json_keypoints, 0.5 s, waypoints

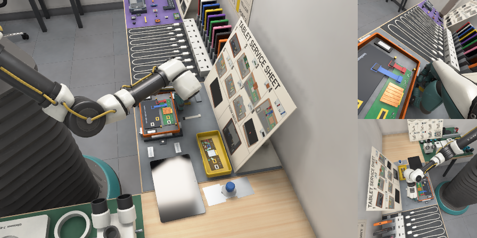R 484 -371 758, 0 0 -100, 69 72 0, 6, tips 18 32 106, 18 62 108, 7 43 74, -10 40 66, -22 39 59. Base. Camera -60 -851 1541, 48 43 -77, 65 -76 -2
{"arm": {"points": [483.9, -370.9, 878.0, 474.8, -380.3, 758.0, 492.8, -361.4, 758.0], "thumb": [17.6, 31.8, 106.3], "index": [17.8, 62.5, 107.8], "middle": [6.6, 43.3, 74.3], "ring": [-10.0, 40.2, 66.0], "little": [-21.7, 38.7, 59.1]}, "base": [0.0, 0.0, 0.000]}

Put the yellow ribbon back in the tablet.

{"arm": {"points": [483.4, -369.9, 877.1, 477.0, -378.0, 757.2, 490.8, -363.5, 757.1], "thumb": [17.5, 35.2, 105.9], "index": [18.6, 56.0, 107.8], "middle": [6.6, 43.4, 74.5], "ring": [-10.0, 40.5, 65.4], "little": [-21.2, 38.8, 58.4]}}
